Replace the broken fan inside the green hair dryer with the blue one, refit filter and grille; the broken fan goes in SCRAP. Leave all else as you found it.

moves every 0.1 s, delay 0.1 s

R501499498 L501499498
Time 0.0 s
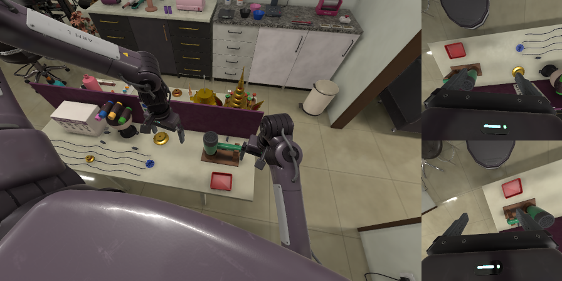C557 R539647314500600500408500539110e544624229 L455641342500600500408500539110e409521311

B503504500
B512514500
L499500500 B522526500
R497501505 B529533500
B529534500
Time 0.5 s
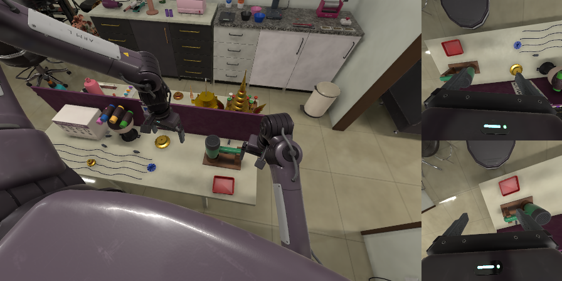C556 R538647316500600500408499539110e543624231 L455641344500600500408500539110e408521312

B524527500
B513515500
hold
hold
hold
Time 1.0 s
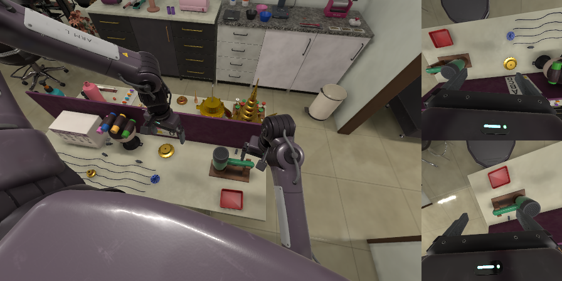C557 R540647312500600499408500539110e545624225 L456642339500600499408501539110e410520308

hold
hold
hold
hold
hold
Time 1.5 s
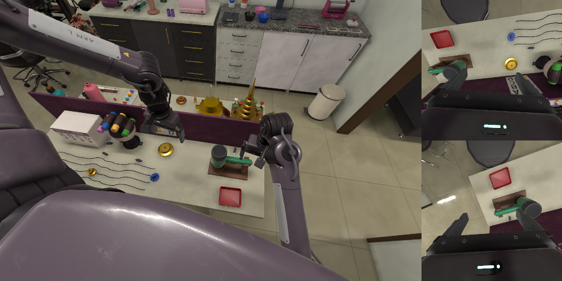C557 R539647314500600499408500539110e544624229 L455642342500600499408501539110e409521310

hold
R502498496
Le497507502
Le490516501
L499501502e485522500
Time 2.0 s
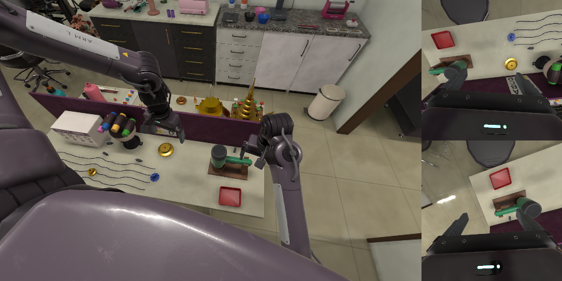C557 R538647315500600500408500539110e543624230 L455641342500600500408500539110e407522312

Le486523500
Le489521500
Le491520500
R502500497 Le492521500
R501500498501500500460 L500500497500500500480e492519499
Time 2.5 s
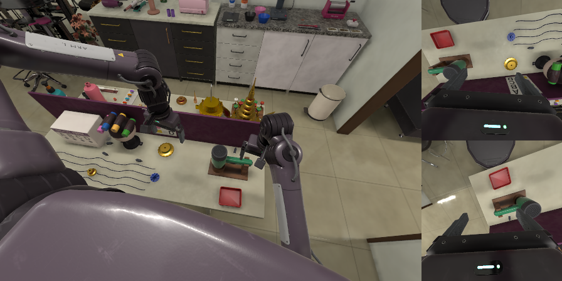C557 R539647314500600500408500539110e544624230 L455641342500600500408500539110e400534310

R503502500503499500460 L493503491500504500500e492508495
R505505502507497499460 L484507483500508500500e488498489
R509507503511495499500 L475510473501512500500e483497482
R511509503514494498460 L470513464501515500500e475507474
R511509503514493498460 L470514463500516500500e466525465
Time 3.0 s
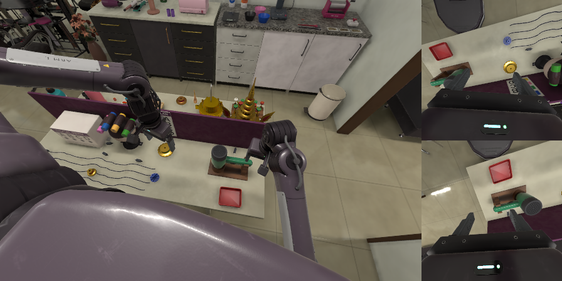C557 R541649315501600509406498535081e545625224 L448645335500600500413500549098e392538304

R511508504513494499460 L470513466500515500500e467541457
R510508505512495499460 L472513470500513501500
R509507504512495499460 L477512473500513501500
R509507503511495499500 L479511473500512500500
R510507503512495498500 L480511473500513501500
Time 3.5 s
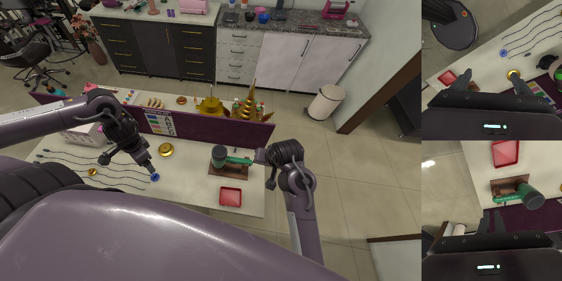C557 R547654319502594535403493522004e550627213 L432653318501600500432500573090e375563279

R511508504514494498500 L484513475500516501500
R512509504515493498500 L495512482500518501500
R512509505516492498500 L508508493500518501500
R511508505514493499500 L516504502500516500500
R508506503510496500500 L517502506500511500500e501483531
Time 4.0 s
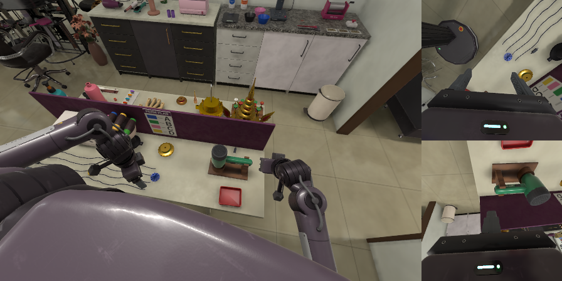C557 R553659322499581559401493508000e555626202 L429659310500600500458500591090e374573265

R505503501506498500500 L515501506500507500500
R504502500505498499500 L515500504500506500500
R504502500505498499500 L514499504500506500500e506484529
R504502500505498499500 L512499504500505500500e506500517
R504502500506497499500 L513500505500506500500e505520506
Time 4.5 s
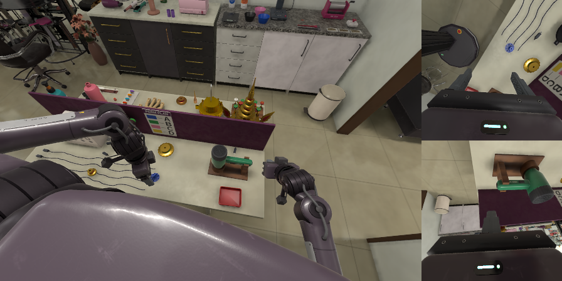C557 R555661323497574568400494502000e557625196 L437660313500600500471500596090e376563281

R505503500507497500500 L518500507500508500500e511541502
R506504501508497500500 L525500509500509499500e517544507
R507504502509496499500 L528500511500510499500e520528519
R507505501508496499500 L528500512500511500500e520511528
R506504501508496499500 L528499513501511500500e521503531
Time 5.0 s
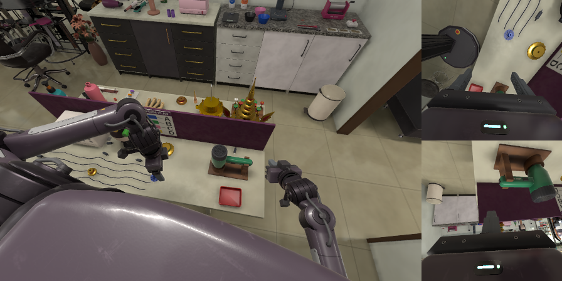C557 R558663324494564576400496496000e560624193 L448660318501600500485501599090e383578287

R506504501508496499500 L528499512501510500500e520500530
R506503501508496499500 L528500512500511500500e523500530
R505502500508497499500 L535500515500514500500e530501533
R504502500507498499500 L543500519500517500500e539502537
R503502500504498500500 L548500522501518500500e544501536
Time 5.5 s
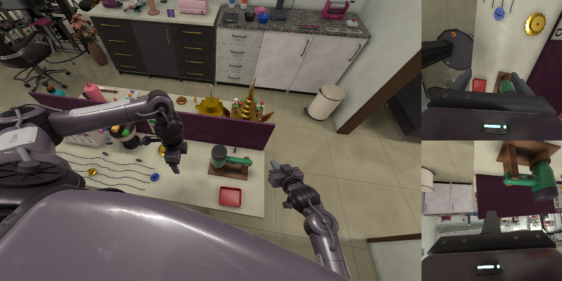C557 R560665325489553584401499488000e562623190 L464661325500600500507500600090e396579303

L549500522501519500500e546497533
L548500521500519500500e548490531
R500499498 L547500521500518500500e549485528
L544500520501518499500e548489521
L540502518501518499500
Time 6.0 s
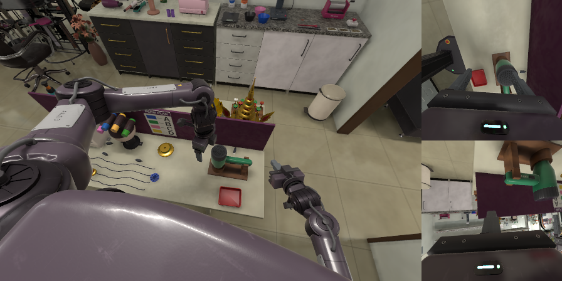C557 R561666325488550586401500486000e562623189 L492661338500600500545500589090e421576320

L533509514500516500500
L526517510500512500500
L515521506501508499500
L505521502501507499500
L500513499500516500500
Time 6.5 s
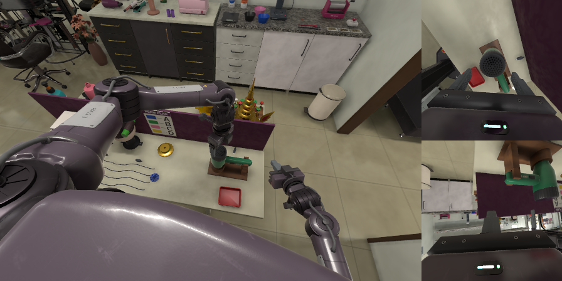C557 R560666325488550586401500486000e562623189 L506670345500600500565500576090e439577324

L499504498500528500500
L499499499500538499500
L500499500500545499500
L500499499500549500500
L500499499501549500500
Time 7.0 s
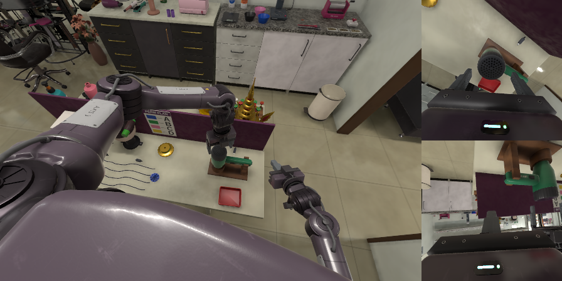C557 R561666325488550586401500486000e562623189 L507672345500600499596500529090e441576324

L499499498501549500500e505487504
L499499498500549500500
L499499499500549500500
L500499499500549500500
L500499499500549500500
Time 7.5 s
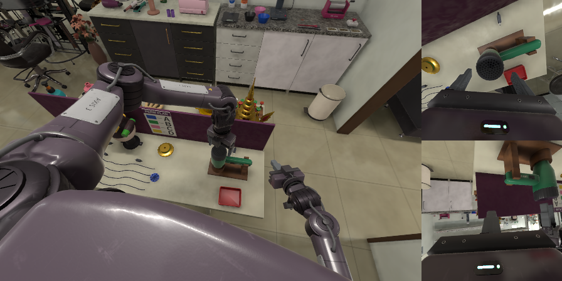C557 R561666325488550586401500486000e562623189 L506672345500600500574500433090e443569326

L499499499500549500500
L499499499500549500500
L499499499499548500500
L500499499500543500500e511488502
L500499499500536500500
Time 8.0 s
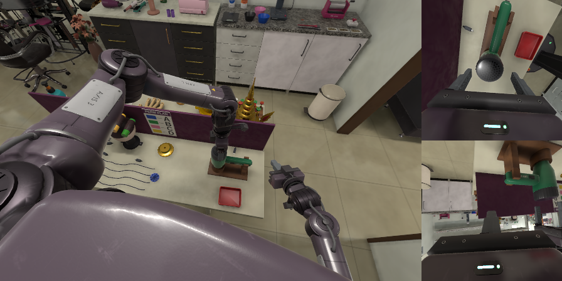C557 R561666325488550586401500486000e562623189 L506672345499600500500500400090e446563327

L499499499500522500500
hold
hold
hold
hold
hold
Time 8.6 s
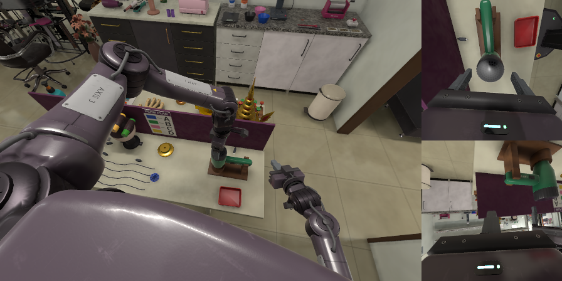C557 R561666325488550586401500486000e562623189 L506672345499600500465500406090e448559328

R499499499 L499499498
hold
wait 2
L498506501
L498514502500500499500
L498519501
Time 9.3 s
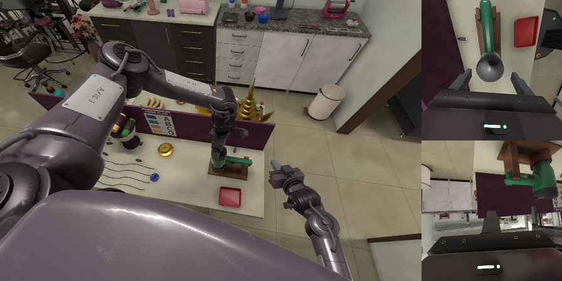C557 R560666325488550586401500486000e562623189 L506672345499600500466500406090e448560328

L499519501
L500516500
L499512498
L499507498
hold
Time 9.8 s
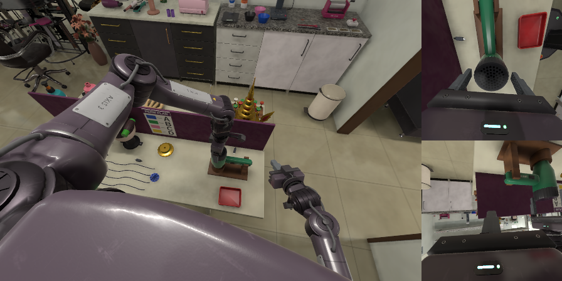C557 R560666325488550586401500486000e562623189 L506682345500600500466500406090e450566327

hold
L499499500500500500460
L499499500500500500460
L500499499500500500460
hold
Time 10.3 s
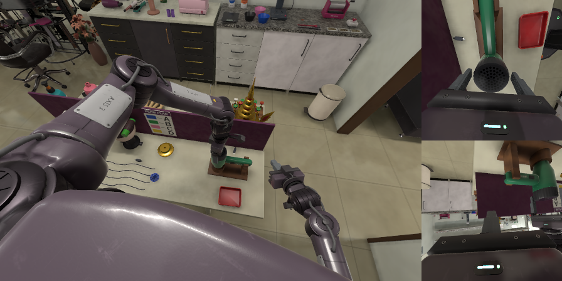C557 R560666325488550586401500486000e562623189 L506683346500600500466500406090e450566327

hold
L499499499500500500460
L499500499500500500490
L499500499500500500490
L499499499500500500490
hold
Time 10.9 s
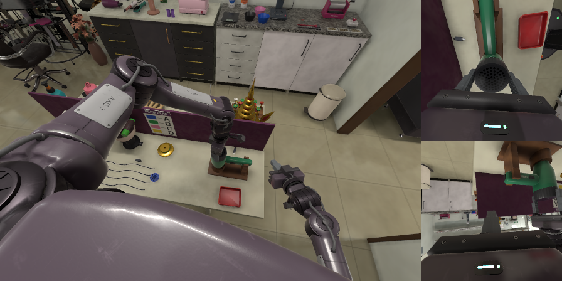C557 R560666325488550586401500486000e562623189 L506683346500600500466500406072e451566327

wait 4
L499499498501485500500
L499499498501469500500
L499499500500456500500
L499499500500449500500
L499499500500447500500
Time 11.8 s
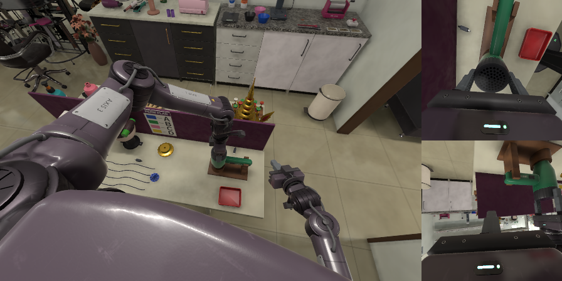C557 R560666325488550586401500486000e562623189 L506683345500600500504500400072e448569326

L500499499500448500500
L500499499500448501500
L500499499501448501500
L500499499501449501500
L499499498500449501500
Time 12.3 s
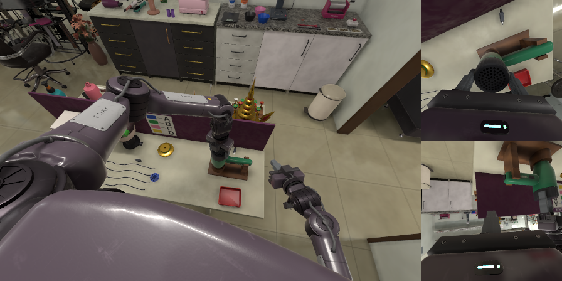C557 R560666325488550586401500486000e562623189 L506683346501600500586500449072e444577324

L500499499500448501500
L500499499500448501500e502509496
L500499499500448501500
L500499498500448501500
L500499498500448501500
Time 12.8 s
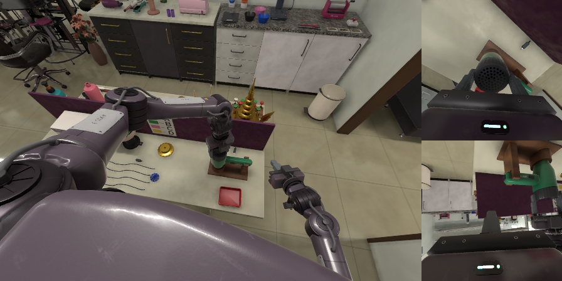C557 R560666325488550586401500486000e562623189 L506683346500600500590500544072e442583321

L500499499500449500500
R500499498 L499499499500449500500
L500499499500448500500
L500499499499448500500
L500499499500448500500
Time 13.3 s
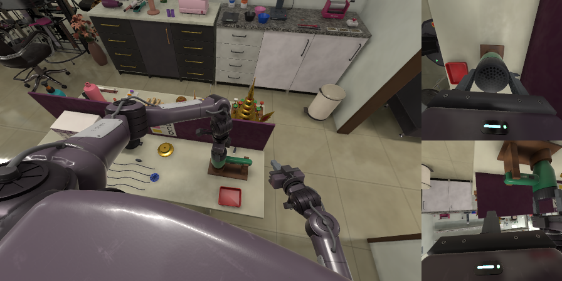C557 R560666325488550586401500486000e562623189 L506682346500600500513500599072e441590318

L500499499500448500500e502507495
L500499499500448499500
L500499499500448499500
L500499499500449500500
L499499499500455499500
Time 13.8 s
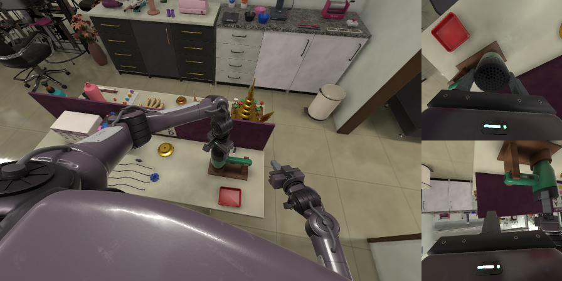C557 R560666325488550586401500486000e562623189 L506682346499600500424500565072e441595315

L499499499500463499514
L500499499500479499500
L500499499500493500500
hold
hold
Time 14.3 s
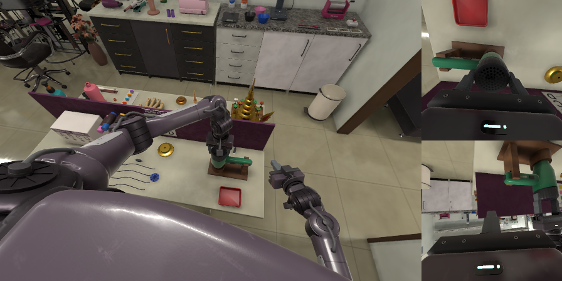C557 R561666325488550586401500486000e562623189 L506682346499600500401500517073e442598313

hold
hold
hold
L499500499500515500500
L500500499500532500500
L500499499500543500500
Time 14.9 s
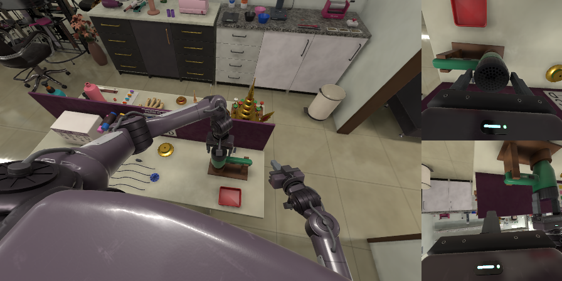C557 R560666325488550586401500486000e562623189 L506682346500600499403500526086e442598313

L500498499500548499500
L499499499500551499500e501487509
L499499499500552500500
L499499499500551500500
L500499499500551500500
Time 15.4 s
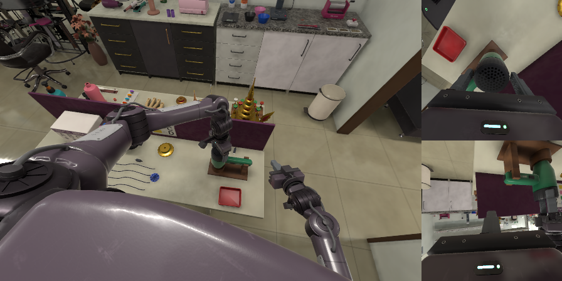C557 R561666325488550586401500486000e562623189 L506683346500600500461500592086e441592317

L499499499500552500500
L500499499500552500500
L500499499500551500500
L500499498500551500500
L499499499500551499500
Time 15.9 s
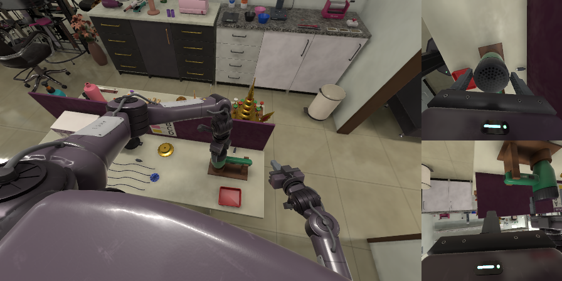C557 R560666325488550586401500486000e562623189 L506683346499600500554501584086e442587320

L499499499500552499500
L499499499500552500500
L499499499500551500500e506486506
L500499499500551500500
L500499499500551500500
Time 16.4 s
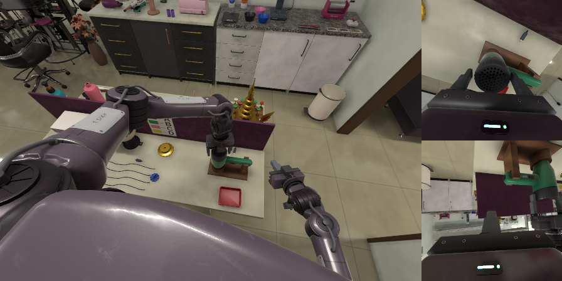C557 R560666325488550586401500486000e562623189 L506683346500600500600500501086e443581323

L500499498500545499500
L499498499500536499500
L499498499500521500500
L500499499500507500500
hold
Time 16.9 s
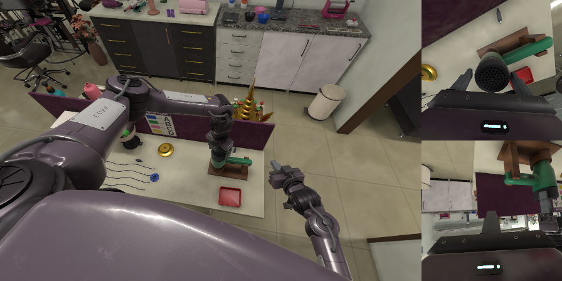C557 R560666325488550586401500486000e562623189 L506682346500600500575500434086e445576324

L499499499500500500460
L499500499500500500460
L499500499500499500460
hold
L500499499501500500460
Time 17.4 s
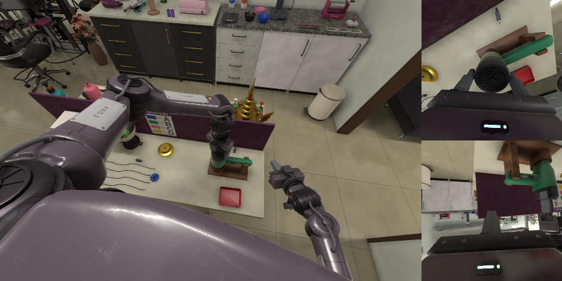C557 R560666325488550586401500486000e562623189 L506682346500600500575500434076e445576324

L500499499501500500490
L500499499500500500490
L499499500500500500490
hold
hold
hold
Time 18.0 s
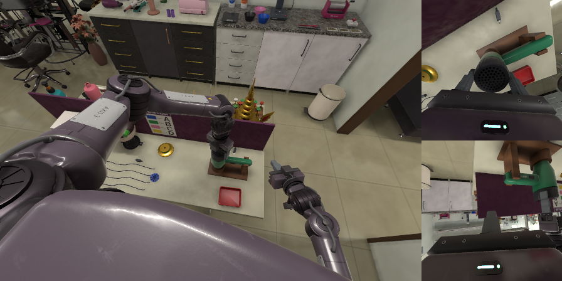C557 R560666325488550586401500486000e562623189 L506682346500600500575500434073e445576324

hold
L500499499500485500500
L500499499501468500500
L500499499501458500500
L499499499500452500500
L499499499500449500500
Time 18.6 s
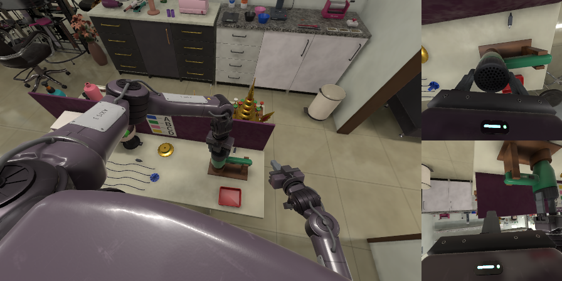C557 R560666325488550586401500486000e562623189 L506682345500600500595500469073e444579323

L500499499501448500500
L500499499501448500500e500509496
L499499499500448500500
L499499499500449500500
L499499499500449500500
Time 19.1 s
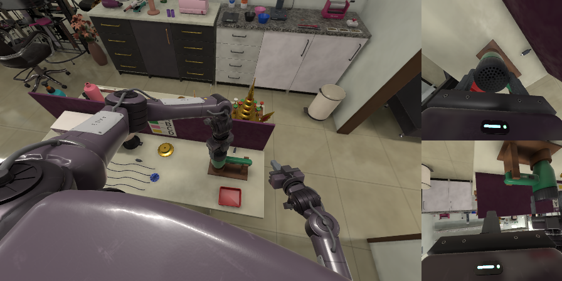C557 R560666325488550586401500486000e562623189 L506682346500600500585500553073e442585321

L499499499500448500500
L500499499500448501500
L500499499500448501500
L500499499500448500500
L500499499500449500500
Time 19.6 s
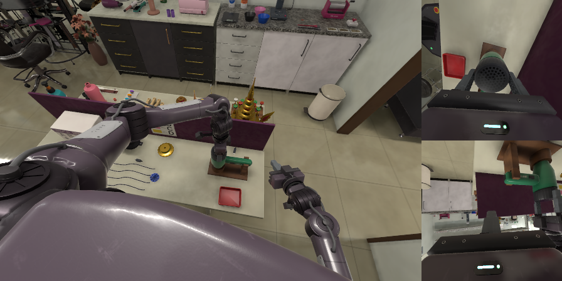C557 R560666325488550586401500486000e562623189 L506682346500600500502500600073e441591317

L500499499500449500500
L500499499500448500500e503506496
L500499499500449500500
L500499499500455500500
L500499498500463500514
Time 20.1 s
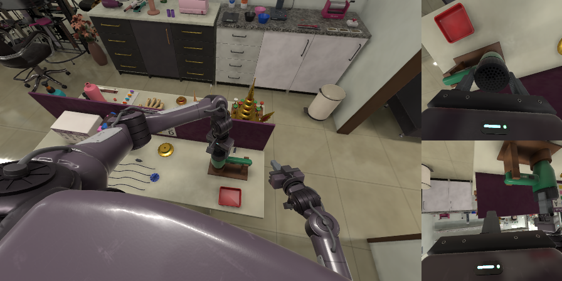C557 R561666325488550586401500486000e562623189 L506682346500600500413500550073e441596314

L500499498500479500500
L500499499500493500500
L500499499
hold
hold
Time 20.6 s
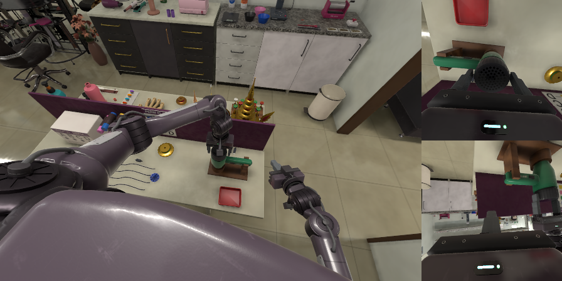C557 R561666325488550586401500486000e562623189 L506682346500600500401500516083e441598313

hold
hold
L499499499500516500500
L499499499500533500500
L500499499500544500500
L500499498500550500500
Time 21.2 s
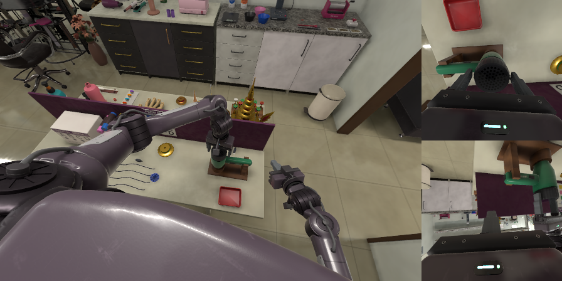C557 R560666325488550586401500486000e562623189 L506682346500600500406500533087e441596314

L499499499500552500500
L499499499500553500500
L499499499500554500500
L499499499500554500500e503487508
L500499499500553500500
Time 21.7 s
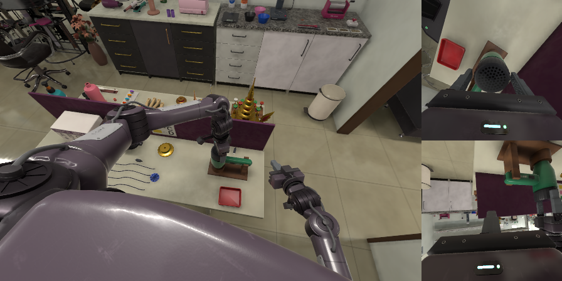C557 R560666325488550586401500486000e562623189 L506682346500600500483500599087e441591317

L500499499500553500500
L500499499500553500500
L499499499500553500500
L499499499500553499500
L499499499500553499500
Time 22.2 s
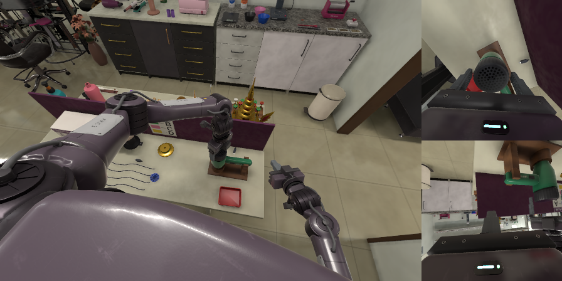C557 R560666325488550586401500486000e562623189 L506682346499600500575500566087e442585320

L499499499500554500500
L500499499500553500500e507486506
L500499499500553500500
L499499499500553500500
L500499499500553500500
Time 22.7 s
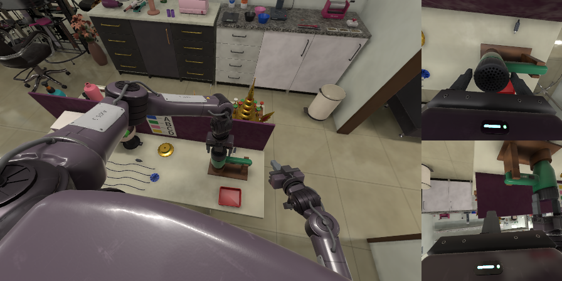C557 R560666325488550586401500486000e562623189 L506682346500600500596500471087e444578323

L500499499500553500500
L499499498500553500500
L499499499500553499500
L500499499500554499500
L500499499500554500500
